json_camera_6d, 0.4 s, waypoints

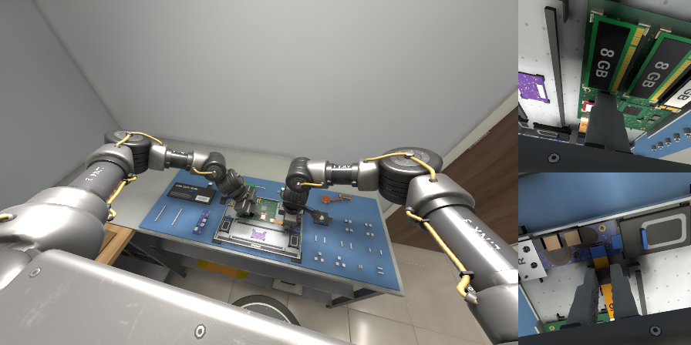R 118 204 704, 0 67 74, -22 72 -65, 15. L -6 171 732, 49 66 56, 23 -72 65, 0. Base. Head 14 48. Camera 696, 0 -67 -74
{"right": {"position": [0.118, 0.204, 0.704], "rotation": [0.975, 0.164, -0.151, -0.223, 0.724, -0.653], "gripper": 0.015}, "left": {"position": [-0.006, 0.171, 0.732], "rotation": [-0.839, 0.196, 0.507, 0.227, -0.722, 0.654], "gripper": 0.000}, "base": [0.000, 0.000, 0.000], "head": [0.243, 0.836]}

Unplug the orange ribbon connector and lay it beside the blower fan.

{"right": {"position": [0.117, 0.200, 0.699], "rotation": [0.975, 0.165, -0.151, -0.223, 0.722, -0.655], "gripper": 0.000}, "left": {"position": [-0.006, 0.178, 0.740], "rotation": [-0.842, 0.194, 0.503, 0.225, -0.721, 0.655], "gripper": 0.000}, "base": [0.000, 0.000, 0.000], "head": [0.241, 0.836]}
